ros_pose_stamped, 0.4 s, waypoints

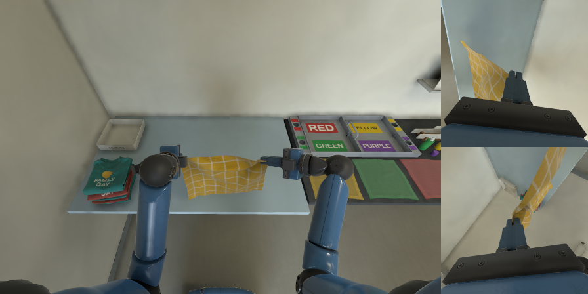R 526 -156 407, 43 80 -42, -70 0 -71, 2. L 524 145 429, 71 -1 -70, 70 0 71, 2. Base. Head 0 50. Camera 108 -1 976, 64 0 -77, 0 -100 0
right_pose: {position: {x: 0.5257, y: -0.1557, z: 0.4067}, orientation: {x: -0.704, y: 0.464, z: 0.048, w: 0.536}}
right_gripper: {position: 0.0023}
left_pose: {position: {x: 0.5236, y: 0.1447, z: 0.4290}, orientation: {x: 0.654, y: 0.651, z: 0.271, w: 0.273}}
left_gripper: {position: 0.0018}
base: {forward: 0.0000, left: 0.0000, turn_left: 0.000}
head: {pan: 0.000, tilt: 0.871}

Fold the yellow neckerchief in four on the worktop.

right_pose: {position: {x: 0.5252, y: -0.1553, z: 0.4070}, orientation: {x: -0.704, y: 0.464, z: 0.047, w: 0.536}}
right_gripper: {position: 0.0042}
left_pose: {position: {x: 0.5231, y: 0.1452, z: 0.4292}, orientation: {x: 0.654, y: 0.651, z: 0.270, w: 0.274}}
left_gripper: {position: 0.0000}
base: {forward: -0.0009, left: 0.0004, turn_left: 0.000}
head: {pan: 0.000, tilt: 0.873}
